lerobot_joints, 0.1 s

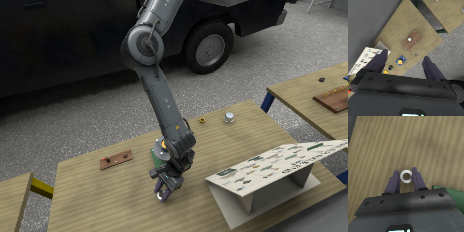R joints 38 59 -94 64 -33 -39 -2, 333 -648 35, 6 -59 -80, -100 -10 0, 34. L joints -25 136 32 94 -69 39 -124, 518 386 634, 18 -10 -98, -94 -31 -14, 94. Torso joints 615. Base. Camera 545 -673 696, -58 34 -74, 58 81 -8
{"right_j1.pos": 37.6, "right_j2.pos": 59.1, "right_j3.pos": -94.3, "right_j4.pos": 63.9, "right_j5.pos": -32.8, "right_j6.pos": -39.2, "right_j7.pos": -1.6, "right_grip.pos": 36, "left_j1.pos": -25.1, "left_j2.pos": 135.7, "left_j3.pos": 31.6, "left_j4.pos": 93.7, "left_j5.pos": -69.2, "left_j6.pos": 39.1, "left_j7.pos": -124.2, "left_grip.pos": 100, "t1.pos": 615.2, "forward.pos": 0.0, "left.pos": 0.0, "turn_left.pos": 0.0}

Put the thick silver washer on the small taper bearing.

{"right_j1.pos": 39.6, "right_j2.pos": 65.0, "right_j3.pos": -95.2, "right_j4.pos": 73.8, "right_j5.pos": -33.8, "right_j6.pos": -42.4, "right_j7.pos": -2.0, "right_grip.pos": 22, "left_j1.pos": -25.1, "left_j2.pos": 135.7, "left_j3.pos": 31.6, "left_j4.pos": 93.8, "left_j5.pos": -69.2, "left_j6.pos": 39.0, "left_j7.pos": -124.2, "left_grip.pos": 100, "t1.pos": 615.4, "forward.pos": 0.1, "left.pos": -0.1, "turn_left.pos": 0.0}
